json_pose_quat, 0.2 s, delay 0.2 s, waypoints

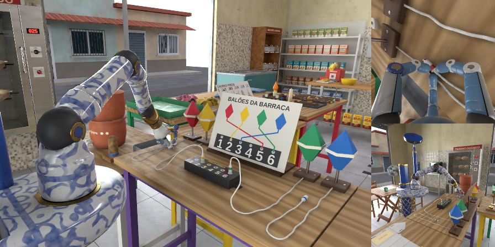R 674 257 808, 57 -7 -82, -81 11 -57, 15, tips 0 -15 133, 14 8 133, -14 7 132. Base. Camera -177 -659 1278, 69 67 -27, 70 -72 1
{"arm": {"position": [0.674, 0.257, 0.808], "rotation": [0.202, -0.628, 0.718, -0.222], "gripper": 0.015, "thumb": [0.000, -0.015, 0.133], "index": [0.014, 0.008, 0.133], "middle": [-0.014, 0.007, 0.132]}, "base": [0.000, 0.000, 0.000]}

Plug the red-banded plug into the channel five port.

{"arm": {"position": [0.675, 0.257, 0.807], "rotation": [0.201, -0.628, 0.718, -0.223], "gripper": 0.006, "thumb": [0.000, -0.014, 0.133], "index": [0.008, 0.004, 0.133], "middle": [-0.009, 0.006, 0.133]}}
